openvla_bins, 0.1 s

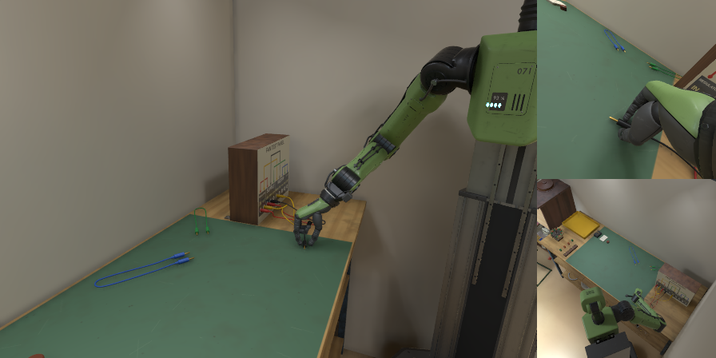R 115 191 993, -6 99 13, -99 -8 11, 6, tips 14 33 124, 15 64 126, 6 43 74, -10 40 66. Base. Camera 478, 1 -96 -28

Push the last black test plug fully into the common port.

128 128 128 128 128 128 29 128 127 129 128 128 128 128 128 128 128 128 128 128 128 128
